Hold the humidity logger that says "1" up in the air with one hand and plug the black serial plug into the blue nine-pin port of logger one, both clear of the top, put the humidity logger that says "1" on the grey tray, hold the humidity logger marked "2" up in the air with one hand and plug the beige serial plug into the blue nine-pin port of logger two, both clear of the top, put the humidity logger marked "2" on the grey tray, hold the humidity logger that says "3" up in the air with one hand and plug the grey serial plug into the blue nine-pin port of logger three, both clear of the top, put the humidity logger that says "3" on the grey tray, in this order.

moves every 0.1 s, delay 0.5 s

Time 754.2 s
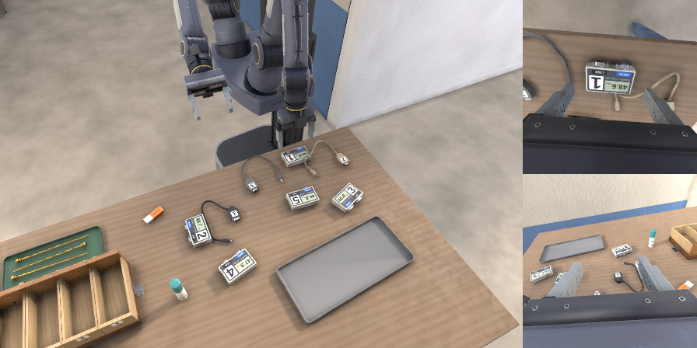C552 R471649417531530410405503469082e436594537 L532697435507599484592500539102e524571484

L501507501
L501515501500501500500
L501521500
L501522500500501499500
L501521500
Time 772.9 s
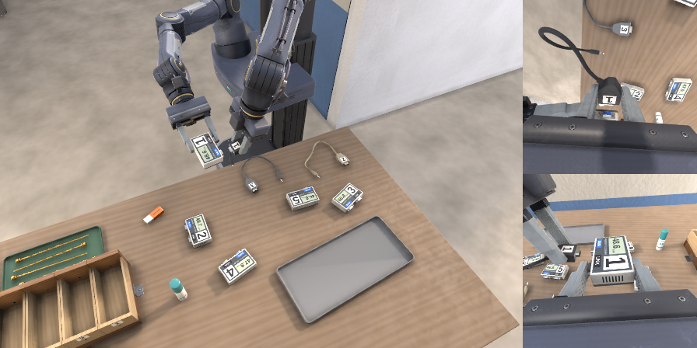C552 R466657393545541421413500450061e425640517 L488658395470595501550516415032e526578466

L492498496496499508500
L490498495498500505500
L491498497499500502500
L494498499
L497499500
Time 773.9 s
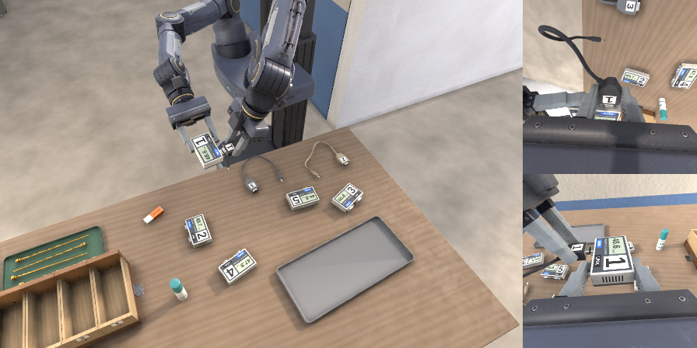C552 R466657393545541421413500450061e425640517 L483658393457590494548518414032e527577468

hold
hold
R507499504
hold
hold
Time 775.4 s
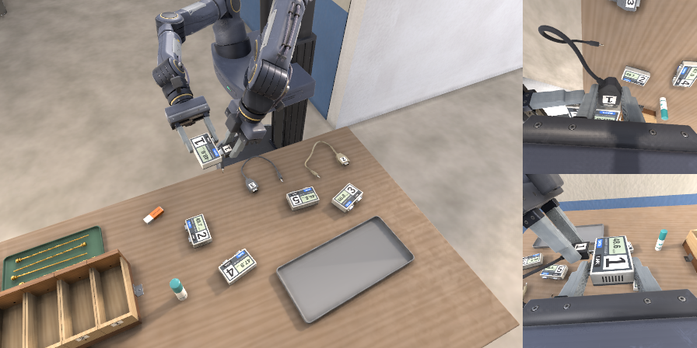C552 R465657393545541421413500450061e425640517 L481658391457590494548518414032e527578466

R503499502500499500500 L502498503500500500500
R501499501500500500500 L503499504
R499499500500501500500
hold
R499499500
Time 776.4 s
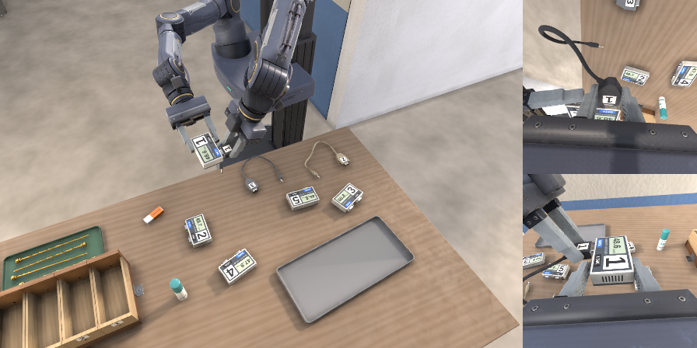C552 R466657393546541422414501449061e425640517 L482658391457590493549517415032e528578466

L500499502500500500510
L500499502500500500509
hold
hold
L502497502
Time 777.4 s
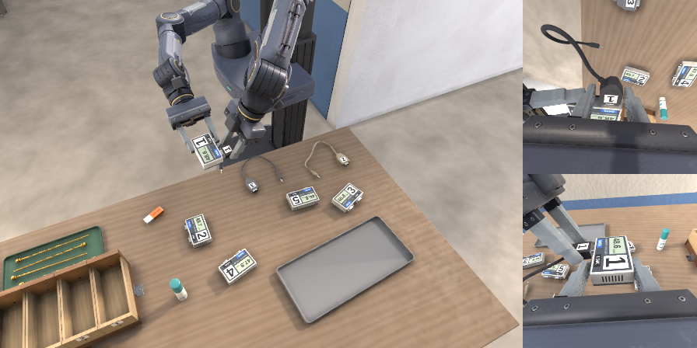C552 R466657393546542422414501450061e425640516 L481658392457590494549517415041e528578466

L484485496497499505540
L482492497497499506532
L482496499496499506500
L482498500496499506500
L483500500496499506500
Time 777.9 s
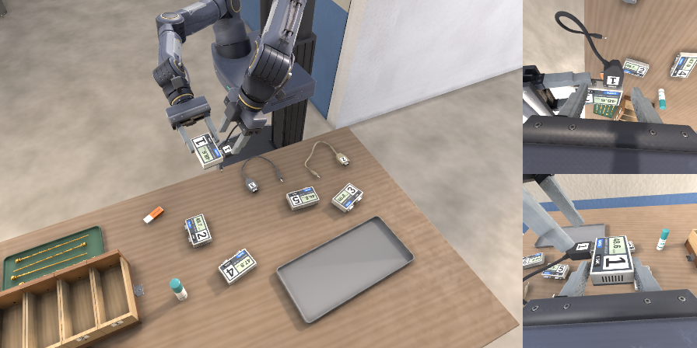C552 R466657393546542421414501450061e425640516 L480647390455589492548517414078e527577469

L485505501497499505500
L487512502498500504500
L491517503498500502500
L494520502
L496520503
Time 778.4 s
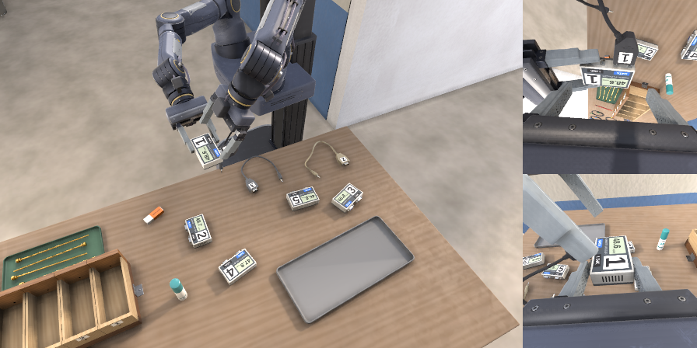C552 R466657393546542422414501450061e425640516 L471645389446583486548517414110e527576469

L497517503
L498509502
hold
hold
L501499502500500500460
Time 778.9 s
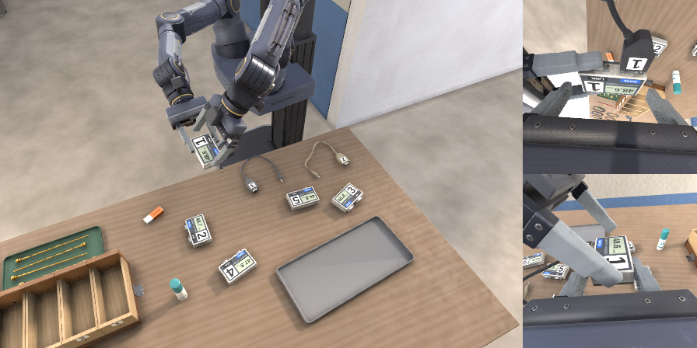C552 R466657393546542422414501450061e425640516 L466654389443581484548516414110e527578466

L501499502500500500460
L501499502500500500460
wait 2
L500498501500500500460
L499498502500500500490
L500498502500500500490
L500499502500500500490
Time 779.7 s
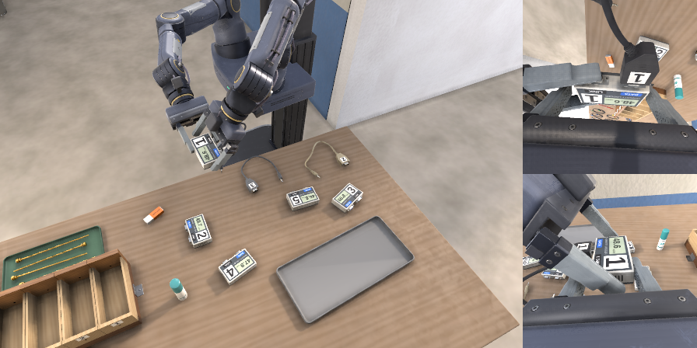C552 R466657393546542422414501450061e425640516 L465657389443581484548516414103e527578465

hold
hold
hold
hold
R501499501500500500520
hold
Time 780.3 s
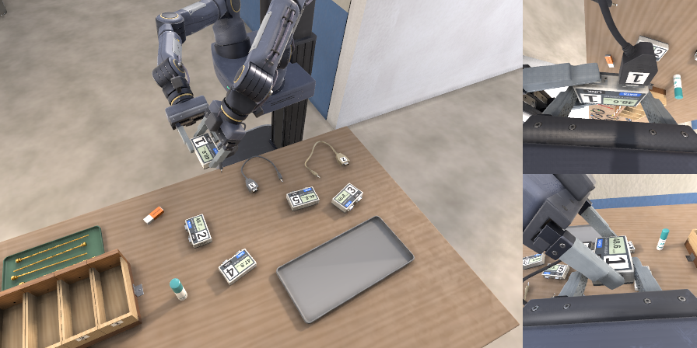C552 R466657393546541421414501450061e425640517 L465657389443581484548516414089e527578465

hold
hold
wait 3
R501499502
hold
hold
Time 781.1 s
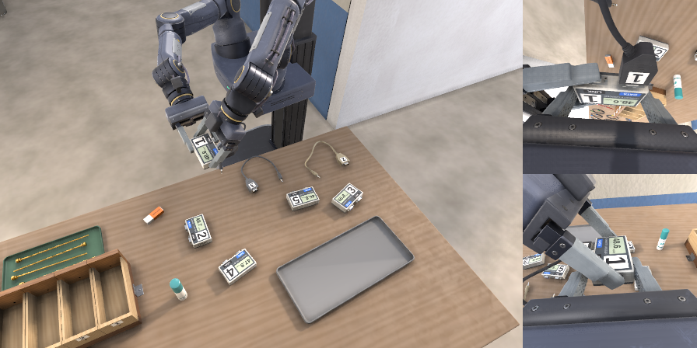C552 R466657393546542422414501450061e425640516 L465657389443581484548516414089e527578465

R497497506
R493493513
R488487523499500501500
R483482532
R485483535497498503500 L503498500500498500500
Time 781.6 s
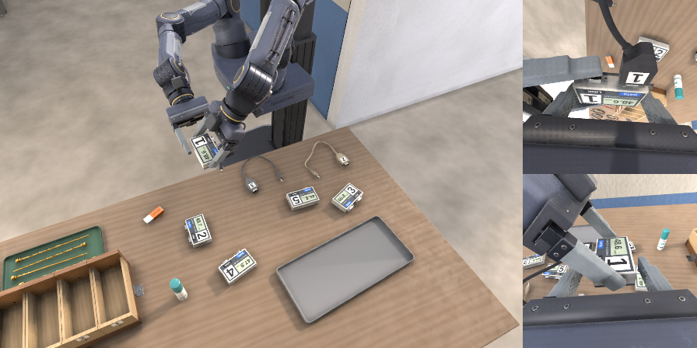C552 R466657393546542422414501450081e425640516 L465657389443581484548516414089e527578465

R493487531494495506500e474488525 L508499495500494499500
R503492523491493510500e484494515 L515500489500489499500
R509495516489492511500e489501510 L521501484499485499500
R511497512489492511500 L525502482499482498500
R511498510490492511500 L526502481499480497500
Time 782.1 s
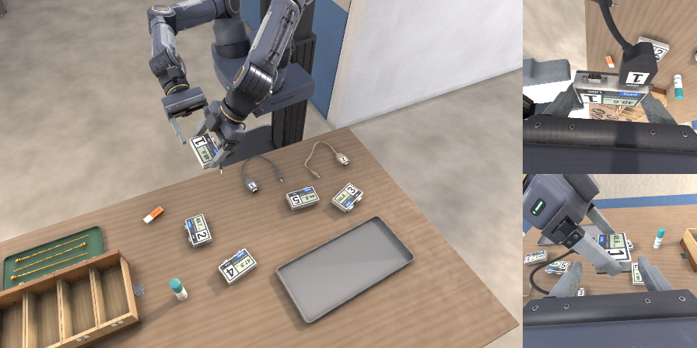C552 R460651403545541421413499450081e412634527 L465657389443581484548516414089e527578465

R509498508491494509500 L526501480499480497500
R506499506494496506500 L526501481499480498500
R504499504496497503500 L527501481499480498500
L527501481499480498500
R501499502 L527501481499481497500
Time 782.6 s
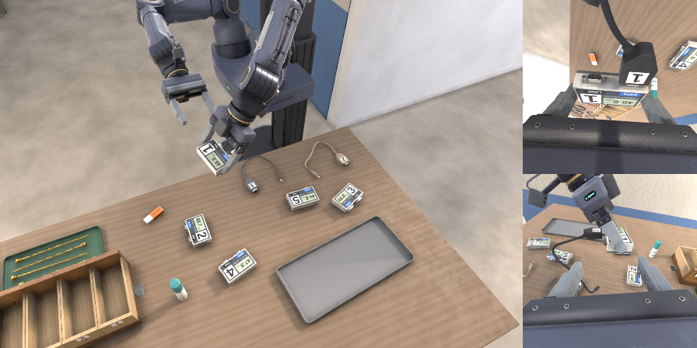C552 R463649412548536420422476442081e406634532 L474658382451582470568515428089e527578467

L527501481499480497500
L527502482499480498500
L527502482499480498500
L528501482499480498500
L528501482499480497500
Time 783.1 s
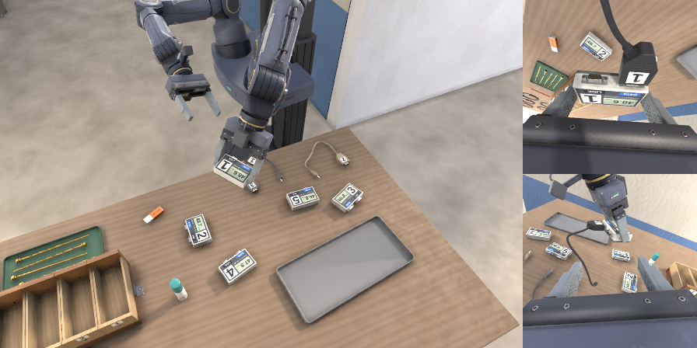C552 R465648414550533420428465440081e405635533 L488660371468583455589511456089e526578466

L528501482499480497500
L527501483499480498500
L527501484499480498500
L527501484499480498500
L527508484499480498500
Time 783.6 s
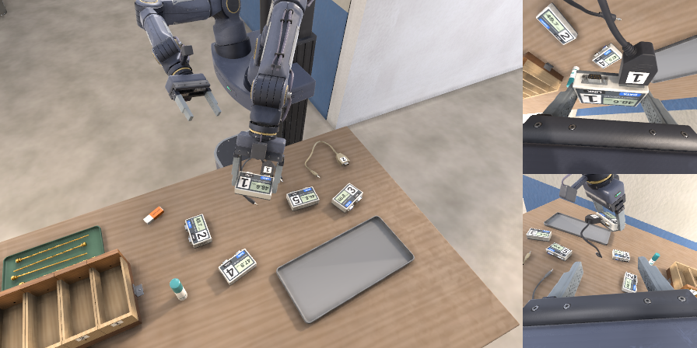C552 R465648414550533420428465440081e405635533 L502661360489583446599506490089e524580461

L527520484499481498500e490517475
L525533484499483498500e490522471
L522542483499487498500
L520542478499492499500
L521537471499496499500
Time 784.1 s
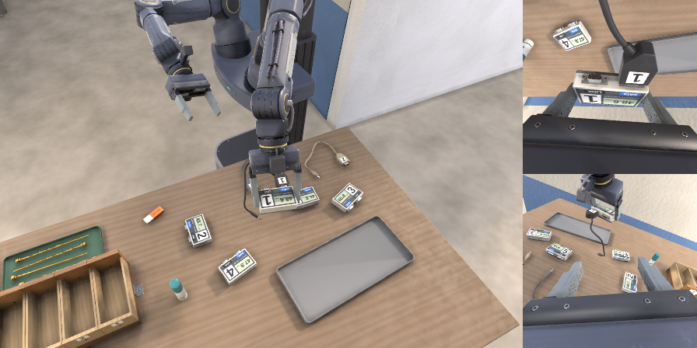C552 R465648414550533420428465440081e405635533 L516663351512583445597502525089e519584454

L523531464
L523528460
L524526459
L522524461
L519520467
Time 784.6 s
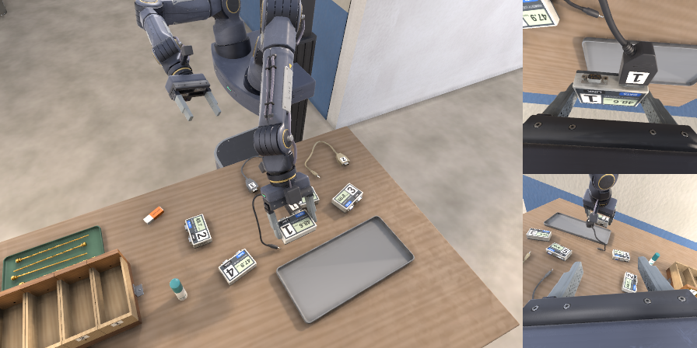C552 R465648414550533420428465440081e405635533 L526680342527582449589500546089e515595441

L514514476
L508507487
L504502495
hold
hold
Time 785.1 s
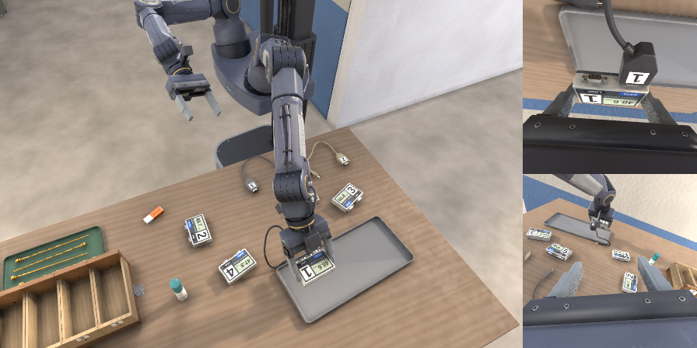C552 R465648414550533420428465440081e405635533 L539696319528582449588500548089e520626423

hold
hold
hold
L500497502
hold
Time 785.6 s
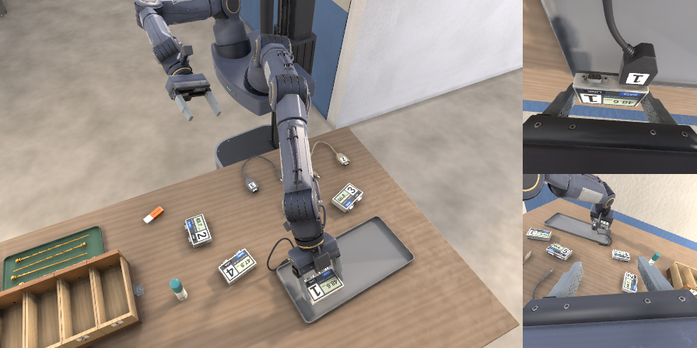C552 R465648414550533420428465440081e405635533 L542700314528581449588500547089e521633420

hold
hold
L500508503
L500517503
L501521502
L501518501500499501500
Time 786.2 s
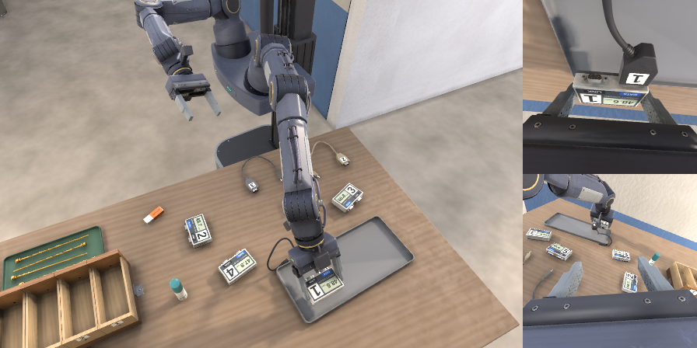C552 R465648414550533420428465440081e405635533 L542699314528581449588500547089e521633420

L500515502
L500512502500500500500
L500506502
hold
hold
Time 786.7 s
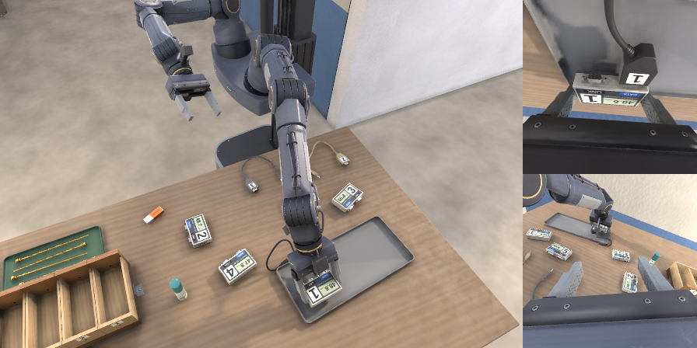C552 R465648414550533420428465440081e405635533 L542707314527582449588500548089e521638419

hold
hold
hold
hold
hold
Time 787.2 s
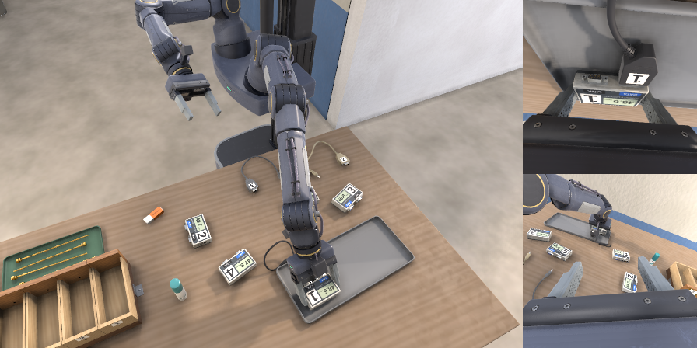C552 R465648414550533420428465440081e405635533 L542711314528581449588500547089e521640419

hold
hold
L500500502500500501510
L500500502500500501508
hold
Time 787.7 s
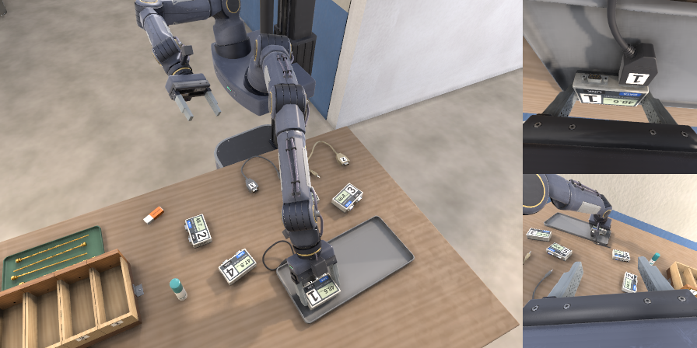C552 R465648414550533420428465440081e405635533 L542711314528581449588500547089e521640419

hold
hold
hold
hold
L500490502
L500480502500500500513
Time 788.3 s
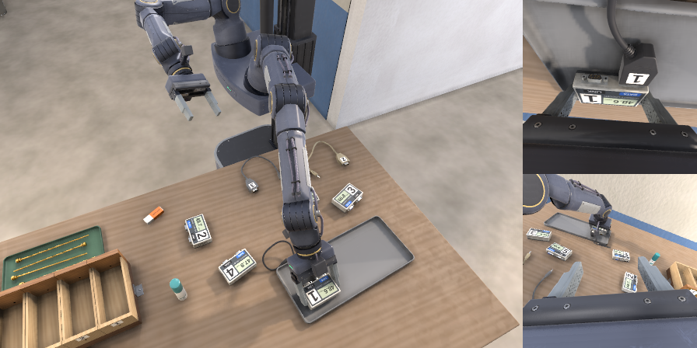C552 R465648414550533420428465440081e405635533 L542711314528582449588500547098e521640419

L494470505500497502500
L485468510501493505500
L475476515503489508500
L469488519504486510500
L467498520505484511500
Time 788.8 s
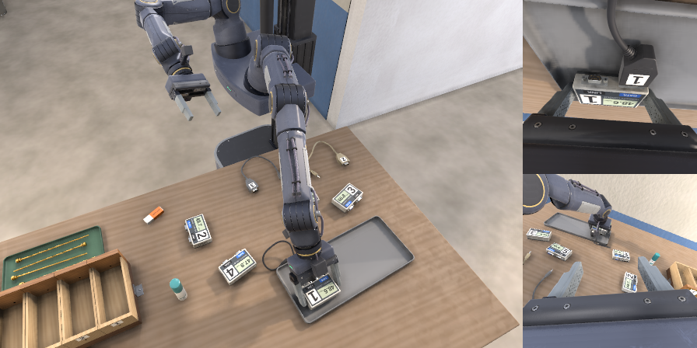C552 R465648414550533420428465440081e405635533 L542710314527582449588500547097e521639419

L466499521504484512500
L465499520504484512500
L464498521504484512500
L465500520504484512500e493495502
L466500520504485512500
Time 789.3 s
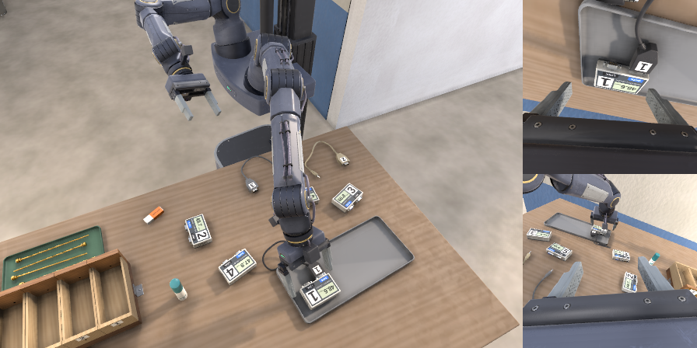C552 R465648414550533420428465440081e405635533 L533699319526586455580507559110e517629421

L464499520504485512500
L464498521504485512500
L465499520505484512500
L465498519504484512500
L464498520504484512500
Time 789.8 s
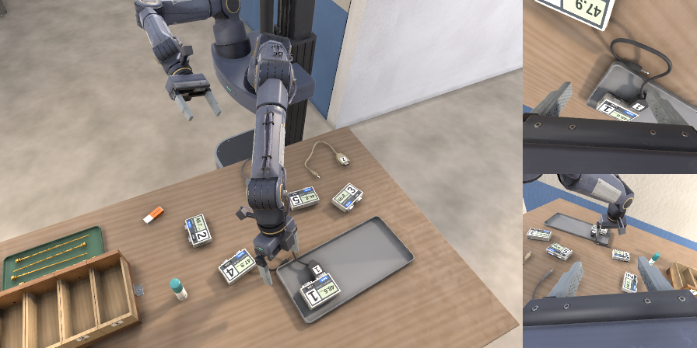C552 R465648414550533420428465440081e405635533 L515699329518593468557516580110e511623423

L465498520504485511500
L465498519504485511500
L464498519504485512500
L464498519504484512500
L465498519504484512500
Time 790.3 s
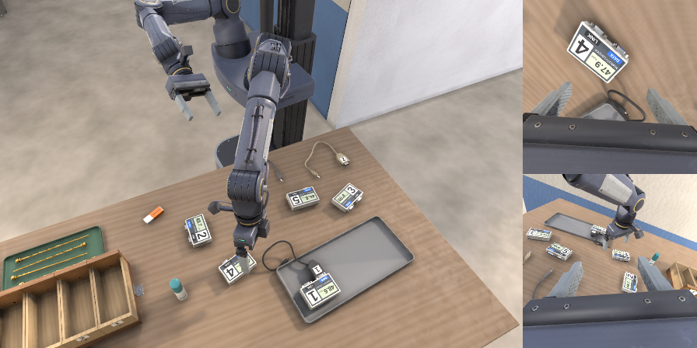C552 R465648414550533420428465440081e405635533 L494699339503598479525519595110e507617426

L465497518504485512500
L465497518504485512500
L465497518504485511500
L467497517504486511500
L473498514503488509500
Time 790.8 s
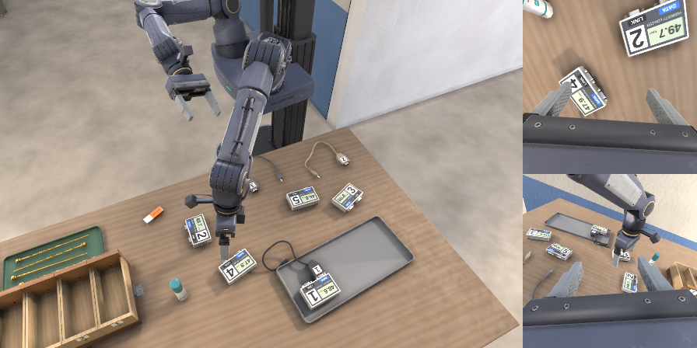C552 R465648414550533420428465440081e405635533 L476699349488598485494514599110e504613428

L481498510502491507500
L490498507e502500500
L496498503500499502500
hold
L501499501500500500500
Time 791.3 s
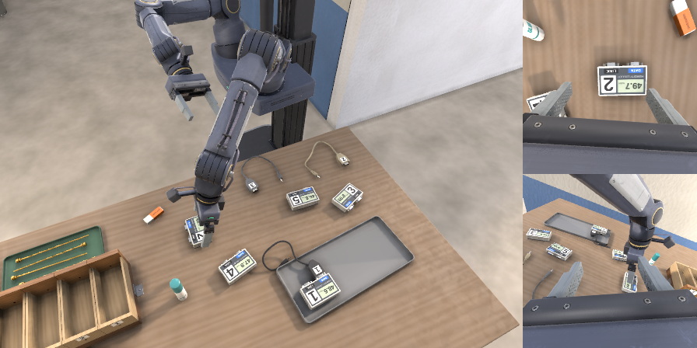C552 R465648414550533420428465440081e405635533 L458698357472595487466503594110e502609431

hold
L500506501
L499516501
L499524500
L499525500
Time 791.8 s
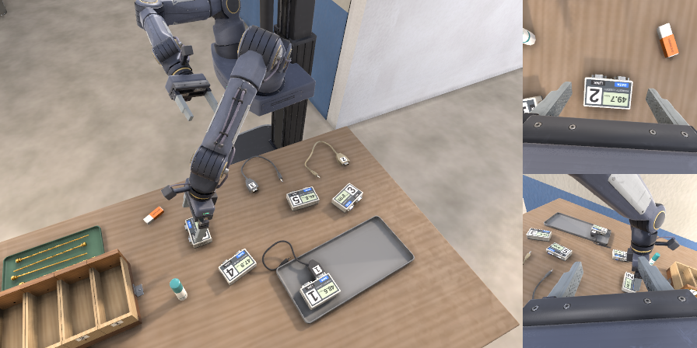C552 R465648414550533420428465440081e405635533 L454698359468594486461500592110e502608431

L498522500
L498519500
L499511500
hold
hold
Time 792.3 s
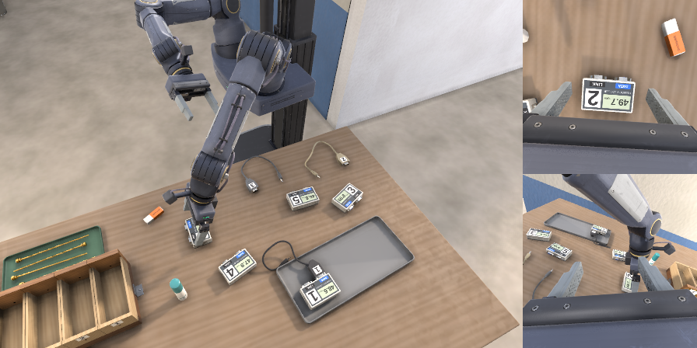C552 R465648414550533420428465440081e405635533 L454704359469594487461500592110e501611430

L500499501500500500460
L500499501500500500460
L500499501500500500460
L500498502500500500460
L500498502500500500460
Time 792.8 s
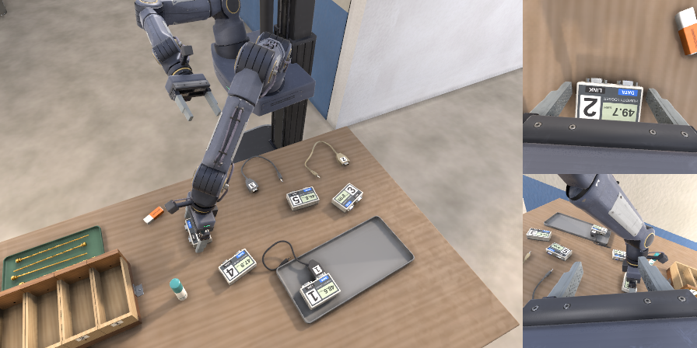C552 R465648414550533420428465440081e405635533 L453712358469594487461500592110e500616427

L500499501500500500490
L501499501499500500490
L501499501499500500490
L501499502500500500500
hold
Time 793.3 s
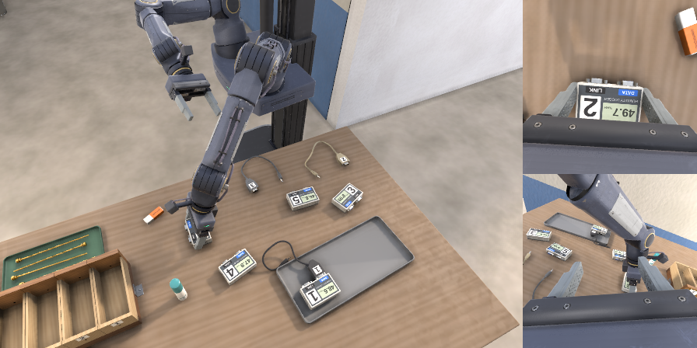C552 R465648414550533420428465440081e405635533 L453712358469594487461500592089e500616427

hold
hold
hold
hold
hold
hold
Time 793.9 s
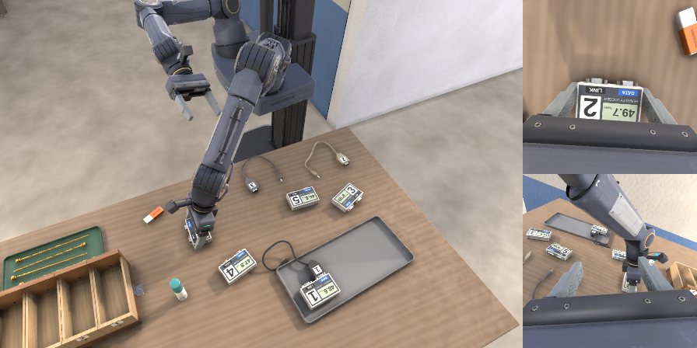C552 R465648414550533420428465440081e405635533 L453712358469594487461500592089e500616427

L501499500
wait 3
L502488502
L503475503
L506458505499503500500
L508452508499507499500
L508460509498513499500
L507474510497518499500
L507486510496520499500
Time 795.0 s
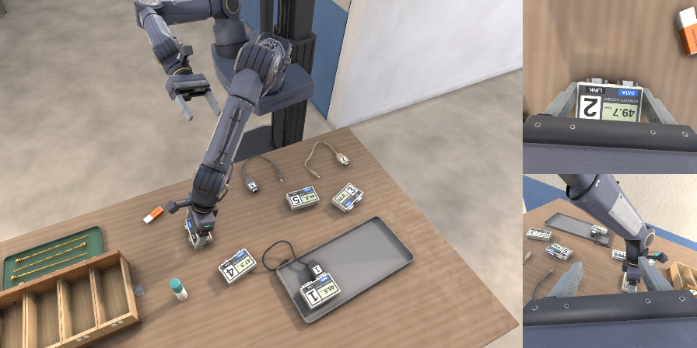C552 R465649414550533420428465440081e405635533 L453710358469594487461500592089e501613428

L507489509496520499500
L506490510496520499500
L506490510497520499500
L506489510497520499500e512498501
L506489510497520499500
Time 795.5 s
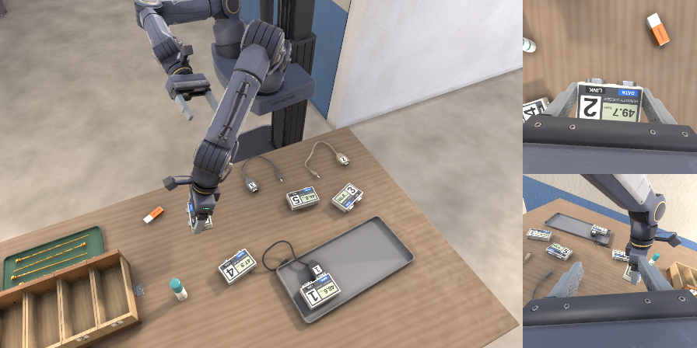C552 R465648414550533420428465440081e405635533 L457692362468594490480504598089e506604434

L507490510496519499500
L507490510496519499500
L506490510496520499500
L507490510497520499500
L507490510497519500500
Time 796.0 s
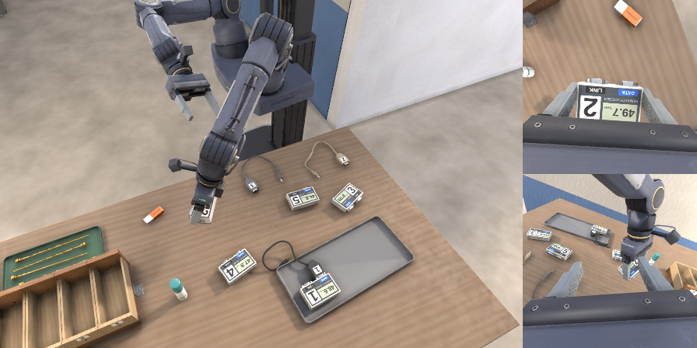C552 R465648414550533420428465440081e405635533 L460688366466594495513510599089e510602435

L507489510496520499500
L507490511496520499500
L506490510496520499500
L507490510497519499500
L507490510496519499500
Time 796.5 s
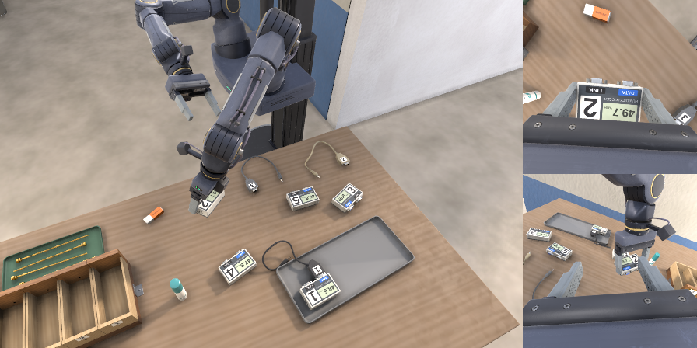C552 R465648414550533420428465440081e405635533 L463684370467595500546516587089e514600436

L507490510496520499500
L507489510496520499500
L507490510497520499500
L507491510497519499500
L507490510496520499500
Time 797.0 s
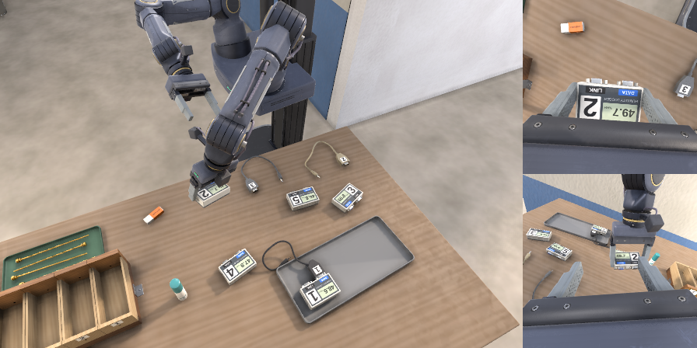C552 R465648414550533420428465440081e405635533 L466679375470595505574520564089e517597439

L507489510496520499500
L508489509496520499500
L508490509496520499500
L507490510496520499500
L507490510496520499500
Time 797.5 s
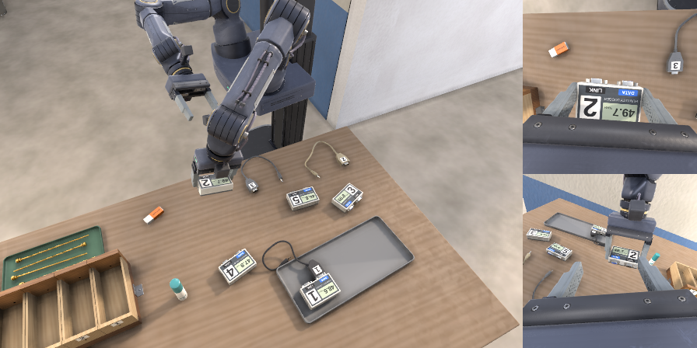C552 R465648414550533420428465440081e405635533 L470674380474596510593522530089e519594442

L507490509496519499500e506497504
L507490509497519499500
L508490509497520498500
R501499500 L507490509496520499500
R504502495 L507490509496520499500
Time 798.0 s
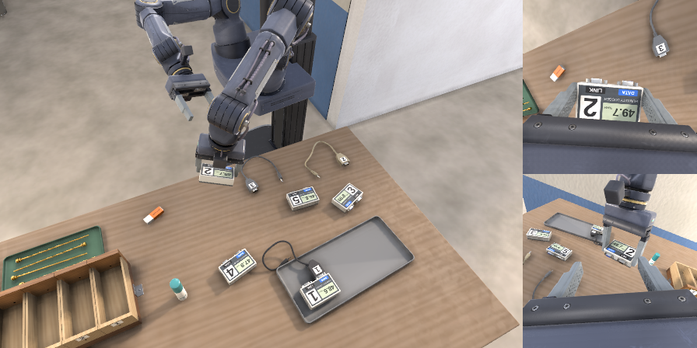C552 R465648414550533420428465440081e405635533 L474670384480597511598521493089e521591445

R509504490500500501500 L507490509496519499500
R512507484 L507490509496519499500
R513507482 L507490509496520499500
R511507485 L507490509496519499500
R509504489 L507490508497518499500
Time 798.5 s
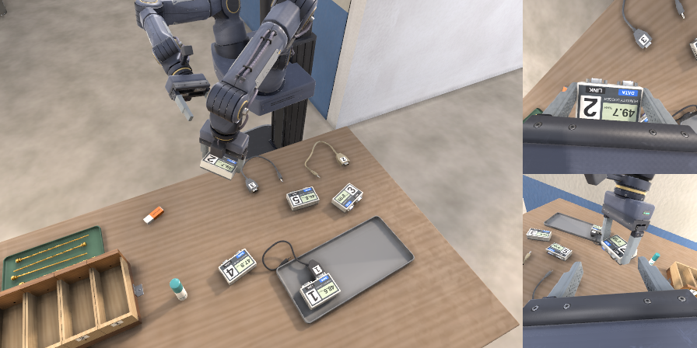C552 R465648413550533420428465440081e406636532 L477665388486598510589517458089e524588449

R504501495 L505492507498514499500
L503495505498509500500
R500499501 L502497503499504500500
hold
hold
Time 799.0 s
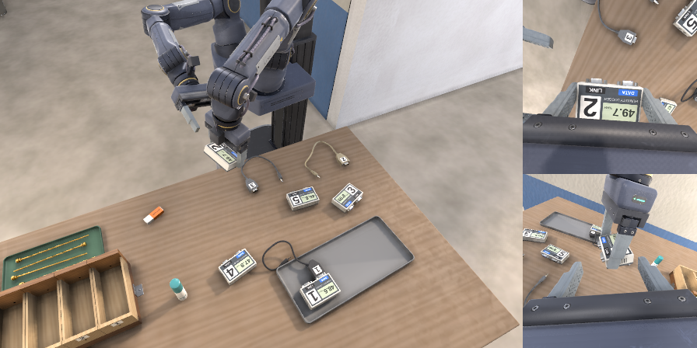C552 R470652405550534421428465440081e413639524 L481661392491599508570512429089e525585454

hold
R504502496
R507504491
R510506487
R509505488
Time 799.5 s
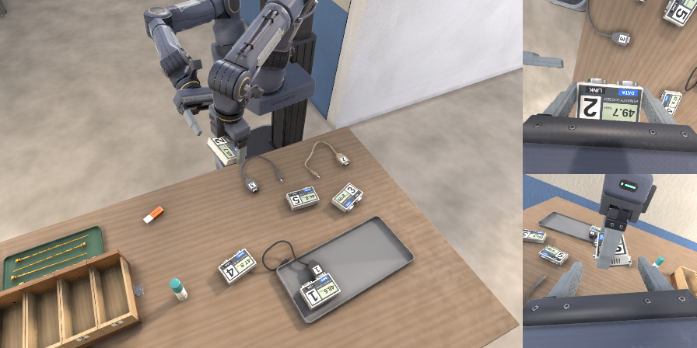C552 R471653404550534420428465440081e414640524 L482659393492599507561510422089e525584455

R509505488
R508504489
R508503491
R506503493
R503501497
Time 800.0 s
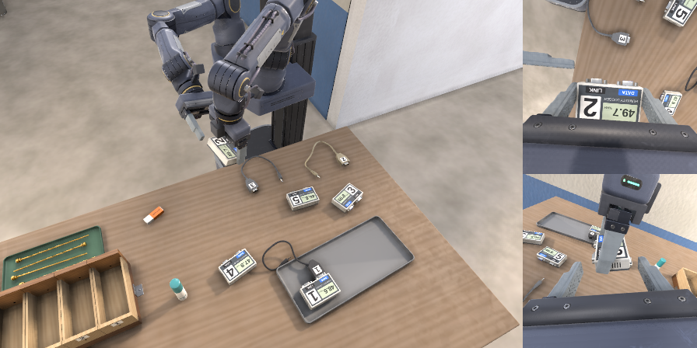C552 R474655399550534420428465440081e420642520 L482659393492599507561510422089e525584455

hold
hold
R500499501500500500460
R501499501500500500460
R501499502500500500460
